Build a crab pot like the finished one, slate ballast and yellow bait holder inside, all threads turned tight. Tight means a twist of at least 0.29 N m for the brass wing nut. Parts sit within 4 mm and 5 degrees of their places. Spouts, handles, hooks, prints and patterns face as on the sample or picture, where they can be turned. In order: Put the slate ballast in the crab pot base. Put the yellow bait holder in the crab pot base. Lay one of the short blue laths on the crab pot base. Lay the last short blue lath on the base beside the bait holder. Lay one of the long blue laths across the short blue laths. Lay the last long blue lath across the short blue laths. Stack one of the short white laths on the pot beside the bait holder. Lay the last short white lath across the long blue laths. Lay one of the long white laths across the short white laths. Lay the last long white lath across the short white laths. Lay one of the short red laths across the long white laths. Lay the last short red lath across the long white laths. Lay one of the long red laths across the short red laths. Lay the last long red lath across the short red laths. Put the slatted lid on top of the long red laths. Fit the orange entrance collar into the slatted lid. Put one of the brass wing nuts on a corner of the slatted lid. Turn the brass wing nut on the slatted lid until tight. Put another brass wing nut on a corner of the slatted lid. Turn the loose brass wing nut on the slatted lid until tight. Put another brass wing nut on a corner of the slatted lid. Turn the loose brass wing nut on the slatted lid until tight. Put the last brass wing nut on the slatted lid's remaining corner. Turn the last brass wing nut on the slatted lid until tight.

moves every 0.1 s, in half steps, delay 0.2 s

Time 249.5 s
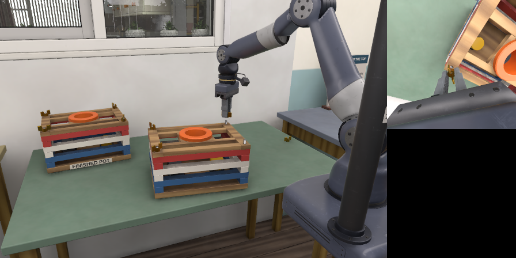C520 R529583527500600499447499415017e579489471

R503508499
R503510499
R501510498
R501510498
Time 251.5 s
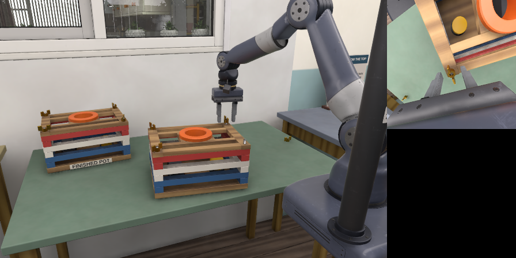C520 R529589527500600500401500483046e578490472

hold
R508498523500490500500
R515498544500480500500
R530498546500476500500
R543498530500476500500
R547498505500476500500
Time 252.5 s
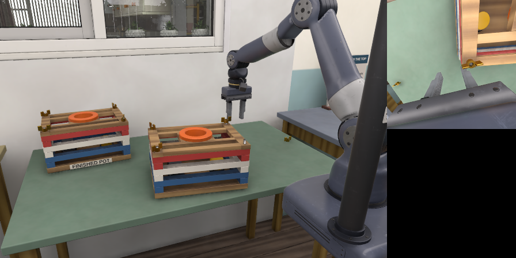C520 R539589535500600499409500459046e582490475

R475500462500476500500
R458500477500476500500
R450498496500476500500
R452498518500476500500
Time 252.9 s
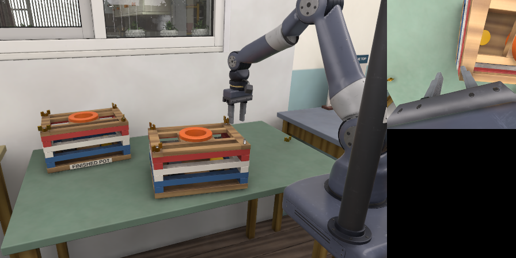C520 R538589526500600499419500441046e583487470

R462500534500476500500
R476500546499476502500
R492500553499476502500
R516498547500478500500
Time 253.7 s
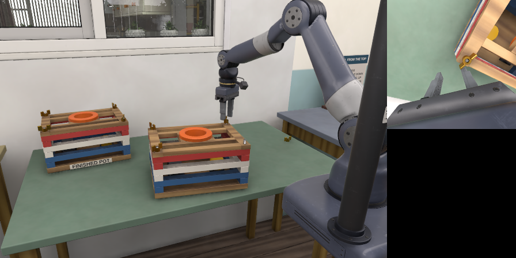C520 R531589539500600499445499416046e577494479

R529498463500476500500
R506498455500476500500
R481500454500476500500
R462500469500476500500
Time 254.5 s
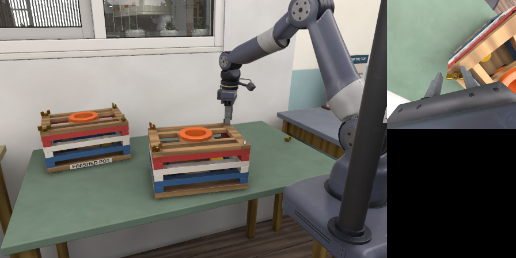C520 R530589529500600499479500402046e578490473

R486500547500478500500
R510500546499476502500
R530498534501476503500
R544498519502476501500
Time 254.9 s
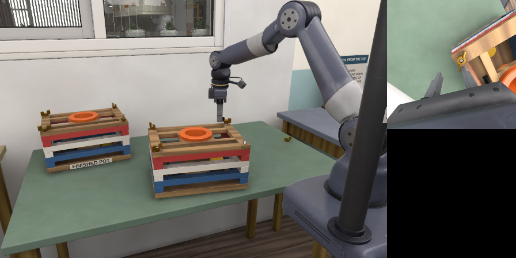C520 R523589535501600499494499400046e573496478

R546498504503476499500
R541498483500476500500
R529498463500476500500
R508498450500476500500
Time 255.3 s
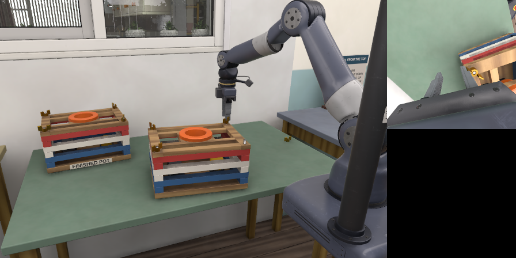C520 R531589540500600500514500401046e576495480

R490498447500476500500
R468500458500476500500
R455500474500476500500
R448500491498476499500
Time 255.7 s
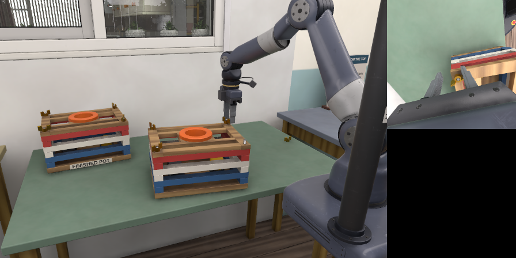C520 R532589530500600500532500405046e579490474

R447498506498476499500
R460500529500478500500
R477500542501476503500
R503498542501476503500
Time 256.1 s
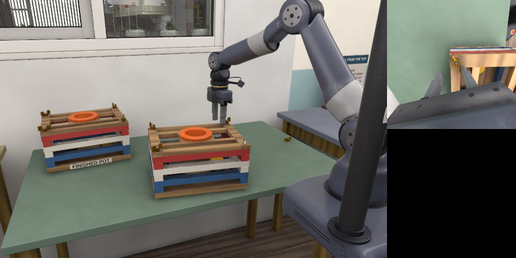C520 R521589529501600499548499413046e573493474

R524498536502476501500
R540498523500476500500
R545498513500476500500
R546498490502478501500
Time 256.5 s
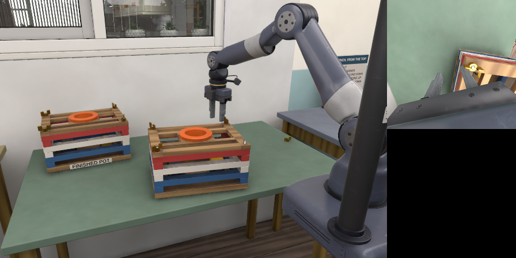C520 R522589537500600499564499423046e571497479

R538498466500478500500
R517498450500476500500
R492498446500476500500
R475500448500476500500
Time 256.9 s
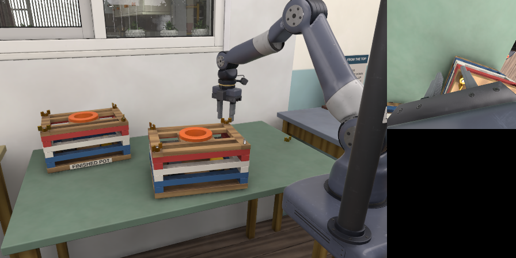C520 R529589536500600499574500433046e576493477

R465500454500476500500
R455498474500476500500
R453498500500476500500
R463500523500476500500
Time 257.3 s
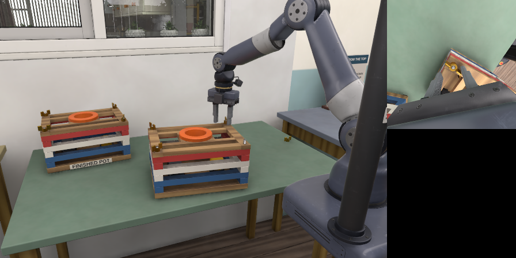C520 R524590524500600500587500450046e576490472

R476500537500476500500
R495498543500476500500
R512498541499476502500
R531498530501478503500
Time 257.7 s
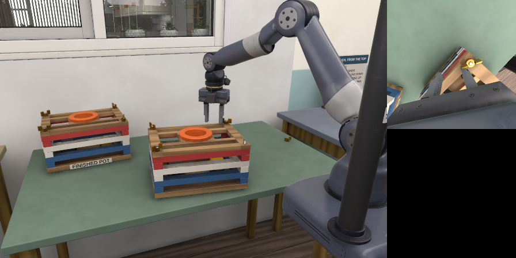C520 R517590529501600500594499467046e570495475

R546500515502476501500
R550498491500476500500
R546498470500476500500
R526498455500476500500
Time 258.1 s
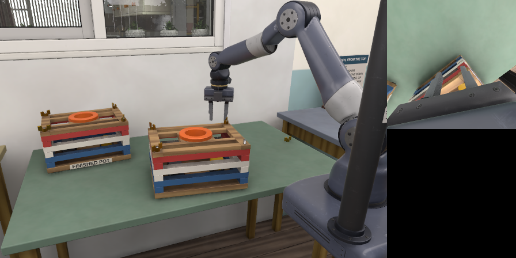C520 R523590535500600500599500484046e572496478

R509498446500476500500
R490498447500476500500
R481498458500478500500
R501498498500486500500
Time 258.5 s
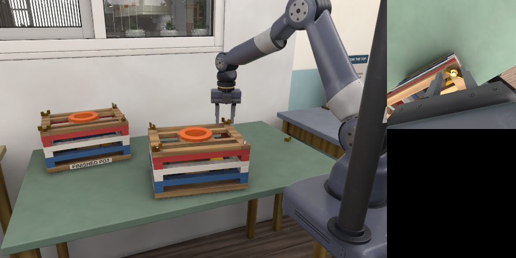C520 R527590525500600500600500502046e577490472

R527500535
R527500535
R511498513
hold
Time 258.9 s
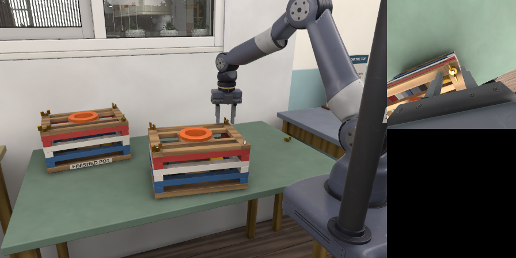C520 R529590527500600500599500510046e577490472

hold
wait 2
R501500498500500500468
hold
hold
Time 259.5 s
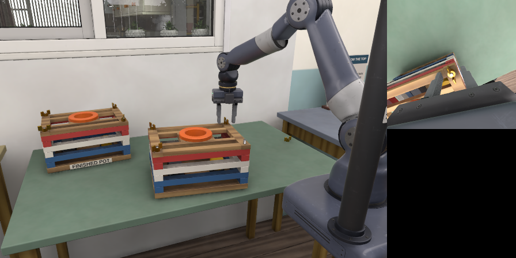C520 R529590527500600500599500510046e577490472

hold
hold
hold
hold
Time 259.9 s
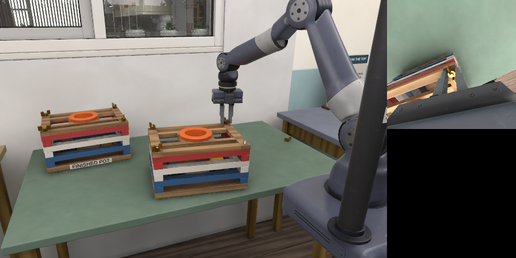C520 R529590527500600500599500510017e577490472

R501498498500500500496
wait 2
R501498498500520500500
R501498498500542500500
R501498498500568500500
R501498498500588500500
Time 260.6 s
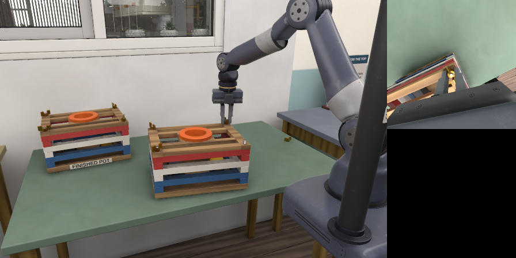C520 R529590527500600500600500500017e577490472

R501498498500596500500
R501498498500598500500
R501498498500598500500
R501498498500598500500
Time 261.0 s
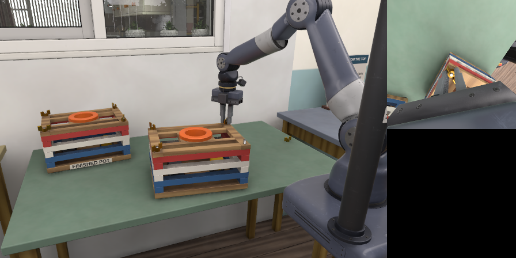C520 R529590527500600500580500440017e577490472

R501498498500598500500
R501498498500600500500
R503498499500600500500
R504498497500600500500
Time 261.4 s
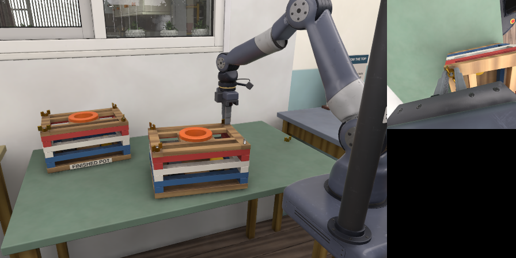C520 R529590527500600500520500402017e577490472

R504498497500600500500
R504498497500598500500
R504498497499600502500
R502498496499600502500
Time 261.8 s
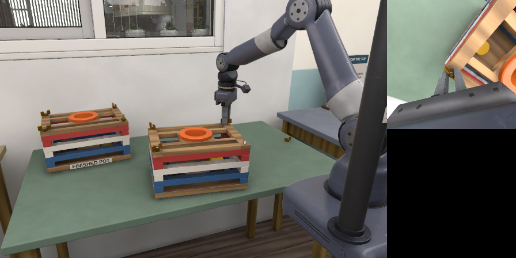C520 R529590527501600500450500414016e577490472

R502498496500600500500
R502498496498598499500
R501498498500586500500
R501498498500570500500
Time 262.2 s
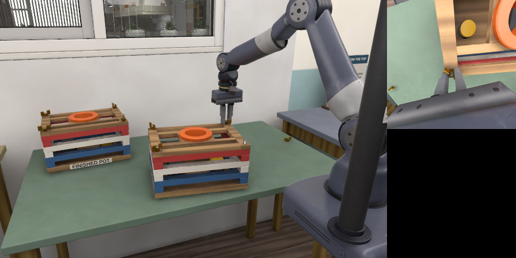C520 R529590527500600500405500469017e577490472

R501498498499548502500
R501498498499532502500
R501498498500526500500
R501498498500526500500
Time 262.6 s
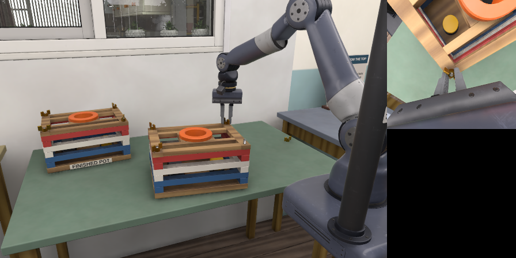C520 R529590527500600499401500511017e577490473

R501498498499526502500
R501498498499524502500
R501498498500524500500
R501498498500524500500
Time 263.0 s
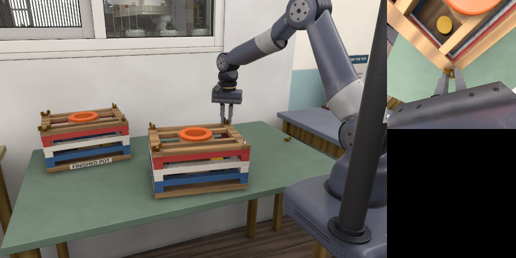C520 R529590527500600499404500526017e577490473

R501498498500524500500
R501498498499526502500
R501498498499526502500
R501498498500524500500
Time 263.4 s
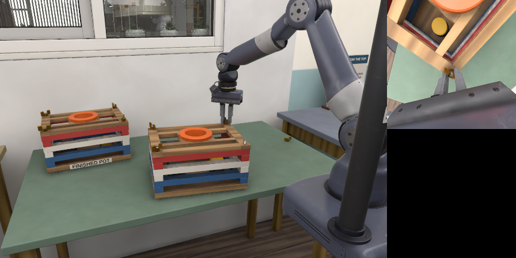C520 R529590527500600499408501538017e577490473

R501498498500524500500
R501498498500526500500
R501498498500526500500
R501498498500526500500
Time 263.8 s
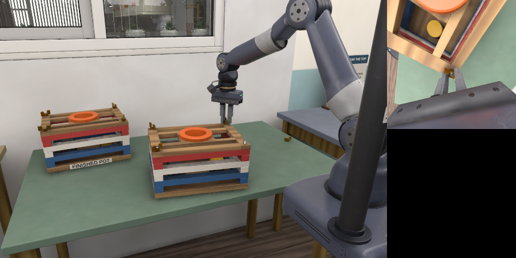C520 R529590527500600499414501551017e577490473

R501498498499526502500
R501498498499526502500
R501498498500526500500
R501498498500526500500
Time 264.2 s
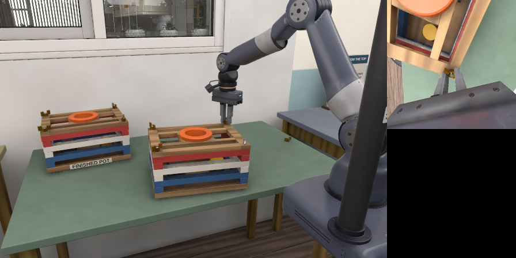C520 R529590527500600499424501566017e577490473

R501498498500526500500
R501498498500526500500
R501498498500492500500
hold
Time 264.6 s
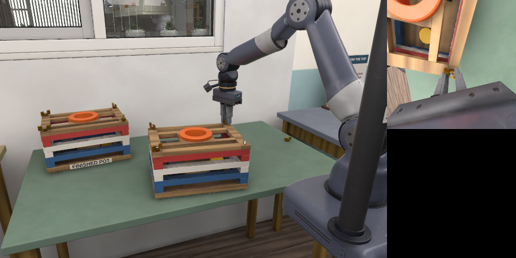C520 R529590527500600499435501576017e577490473

hold
R503498499
hold
R503498499500510500500
R503498499500528500500
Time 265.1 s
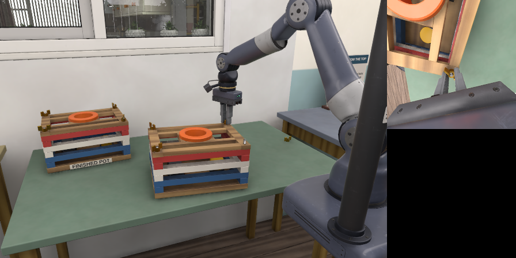C520 R529590527500600499431501573016e577490473

R503498499502540501500
R503498499502540501500
R503498499500530500500
R503498499500494500500
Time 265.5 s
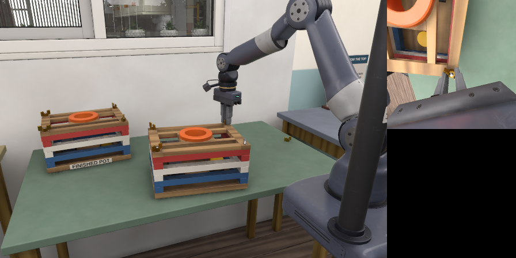C520 R529590527500600499444500583017e577490473

hold
hold
hold
hold
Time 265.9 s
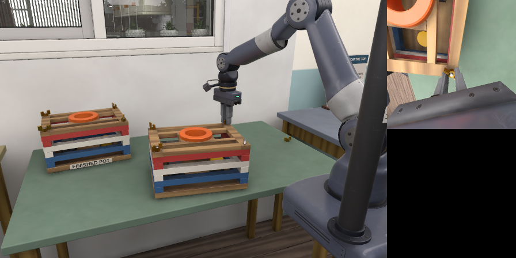C520 R529590527500600499442500581017e577490472

R503498499500504500517
hold
hold
hold
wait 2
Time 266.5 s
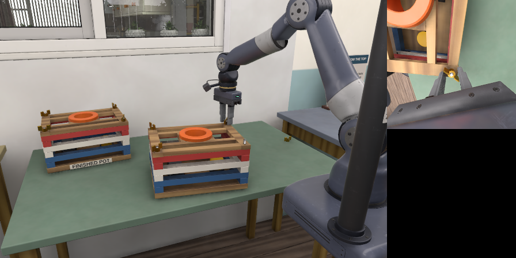C520 R529590527500600499443501582034e577490473

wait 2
R503482499
R509466505500502500500
R534460521
R563470540500502500500
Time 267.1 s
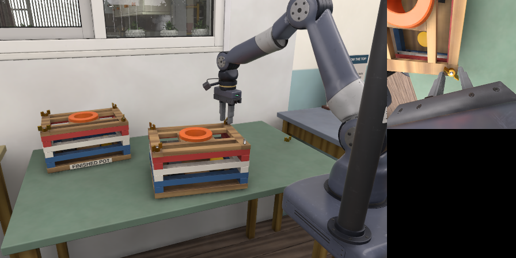C520 R529589527500600499443501582034e578490472

R585496557500504500500
R597522565500504500500
R602536568500504500500
R604538569500504500500
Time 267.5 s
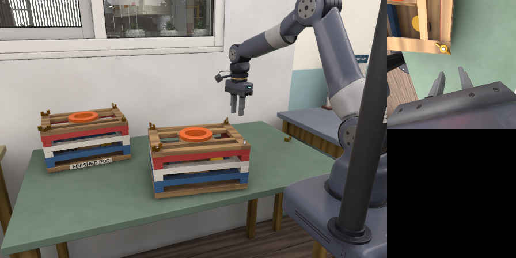C520 R543584537500600499445501584034e583488474

R600538567500504500500
R600538567
R603538566503504499500
R602538568503504499500
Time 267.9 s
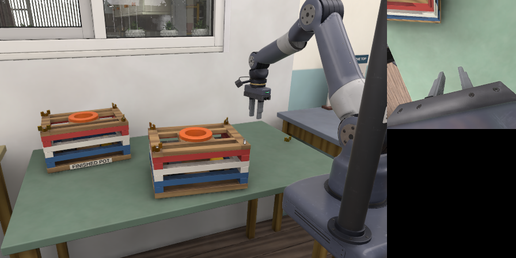C520 R562592551500600499447501585034e590492484

R600536567500504500500
R600538567500504500500
R600538567501504498500
R597538565501504498500
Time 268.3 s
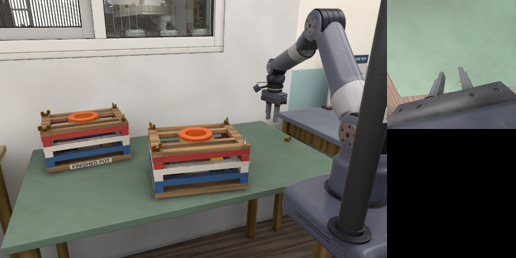C520 R583600566499600499450501586034e599500496

R589544559
R572546547502502501500
R546544529
R523536512
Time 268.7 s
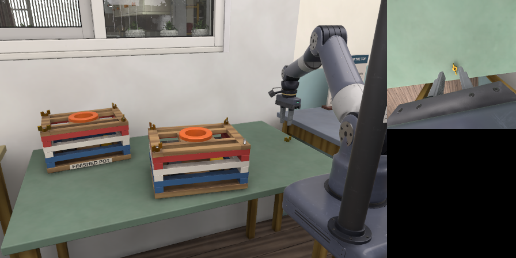C520 R605611582499600499452501588034e608512507

R505518503
hold
hold
R501498498
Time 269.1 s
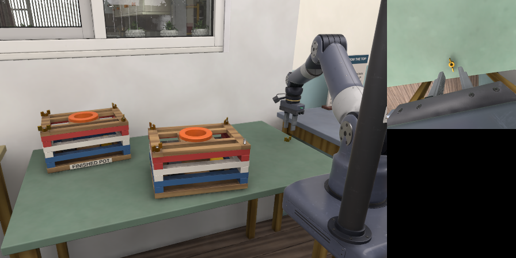C520 R610617585499600499452500588034e611519512

hold
hold
R499498497
R497498496
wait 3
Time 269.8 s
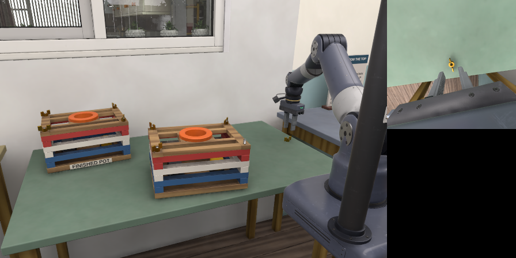C520 R610617585499600499452500588034e611519511

R501516498501502498500
R501534498501504498500
R499550497
R500556500500502500500
R501550498
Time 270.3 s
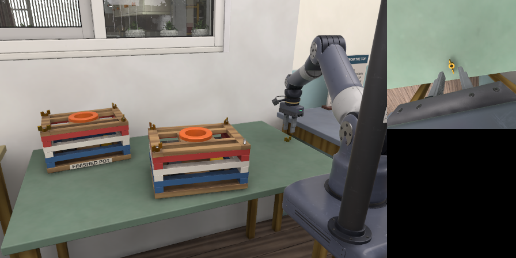C520 R609621585500600499454500589034e611521513

R501536498
R501516498
R501504498
hold
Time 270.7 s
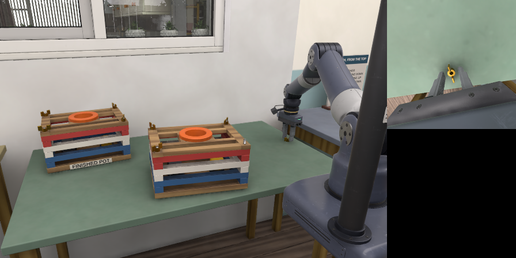C520 R609630586500600499454501589034e611527516

R501498498500500500480
hold
hold
hold
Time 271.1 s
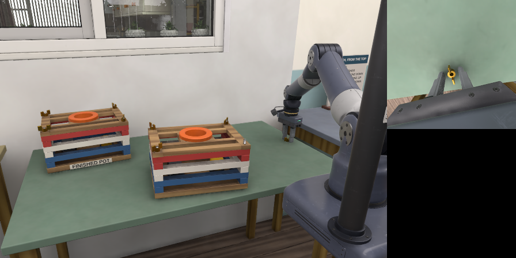C520 R610632586500600499454501589031e611527516

hold
hold
R499480497500500500496
R497460494
R485438476
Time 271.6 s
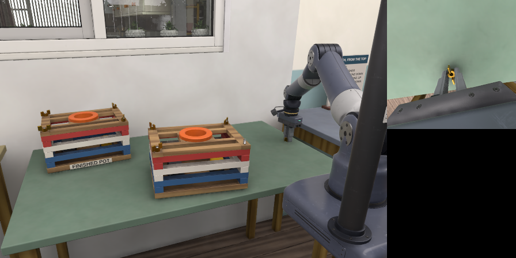C520 R610632585500600499454501589017e611527516

R470424454500498500500
R451424426500496500500
R439438406500496500500
R432450398500494500500
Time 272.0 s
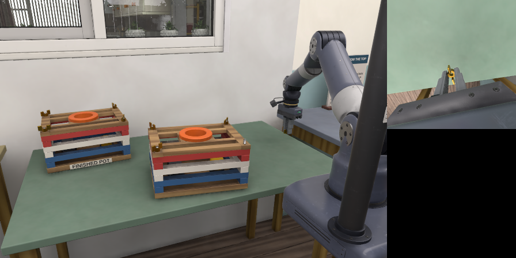C520 R606620581500600500454500589017e609516510

R430454397497494501500
R431456395497494501500
R433456396499494502500
R429454394500494500500
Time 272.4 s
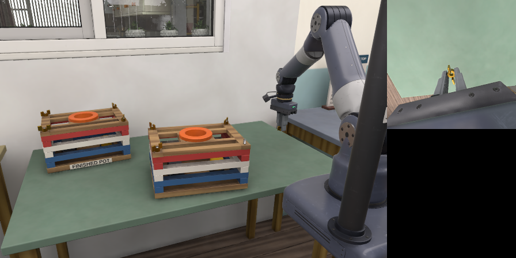C520 R591608557500600500450501587017e602498494

R430454397500496500500
R432456398497496501500
R431456395497494501500
R430456397499494502500
